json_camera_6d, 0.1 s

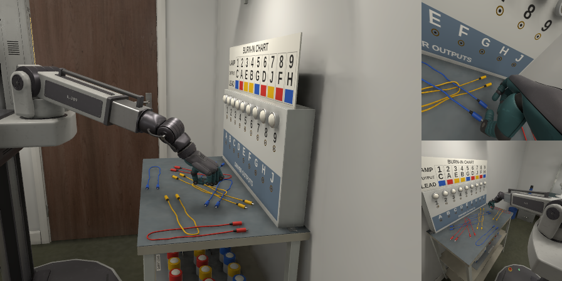R -10 156 1048, 2 92 39, 97 7 -21, 7, tips 17 29 104, 18 66 105, 6 37 87, -9 32 78, -18 32 71. Base. Camera 469, 2 -97 -23
{"arm": {"position": [-0.010, 0.156, 1.048], "rotation": [0.222, -0.382, 0.897, 0.975, 0.069, -0.211], "gripper": 0.007, "thumb": [0.017, 0.029, 0.104], "index": [0.018, 0.066, 0.105], "middle": [0.006, 0.037, 0.087], "ring": [-0.009, 0.032, 0.078], "little": [-0.018, 0.032, 0.071]}, "base": [0.000, 0.000, 0.000]}

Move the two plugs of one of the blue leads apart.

{"arm": {"position": [-0.014, 0.189, 1.063], "rotation": [0.277, -0.316, 0.907, 0.961, 0.076, -0.266], "gripper": 0.007, "thumb": [0.017, 0.030, 0.104], "index": [0.017, 0.067, 0.105], "middle": [0.005, 0.036, 0.087], "ring": [-0.009, 0.032, 0.077], "little": [-0.018, 0.033, 0.071]}, "base": [0.000, 0.000, 0.000]}
